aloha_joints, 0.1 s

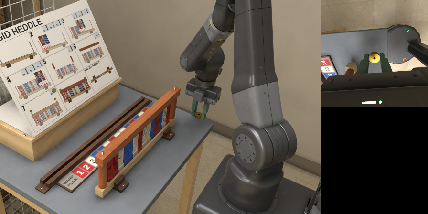R joints 32 35 113 0 32 -122, 325 -242 60, 0 0 -100, -100 0 0, 27. Torso joints 503. Base. Camera -11 744 801, 36 -73 -58, -86 -50 9
[0.559, 0.604, 1.977, 0.004, 0.562, -2.129, 0.25, 0.503, 0.000, 0.000, 0.000]

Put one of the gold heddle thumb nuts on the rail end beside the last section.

[0.551, 0.477, 1.940, 0.004, 0.727, -2.124, 0.00, 0.503, 0.000, 0.000, 0.000]
